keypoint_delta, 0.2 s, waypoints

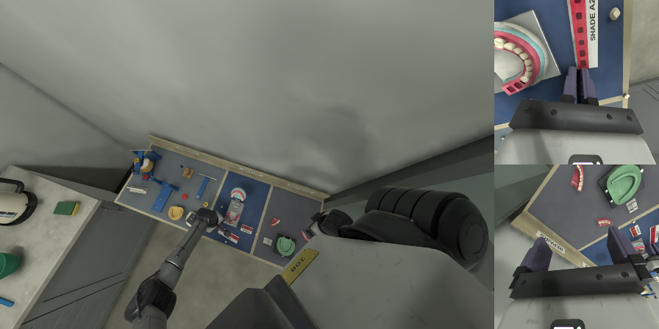R 289 739 6, 0 100 0, -76 0 -65, 94. L -153 944 8, 18 97 -19, -72 0 -70, 6. Base. Camera 961, 0 94 35, 100 0 0

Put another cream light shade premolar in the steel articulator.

R500500500 L511480488514501511500501508 B500500500
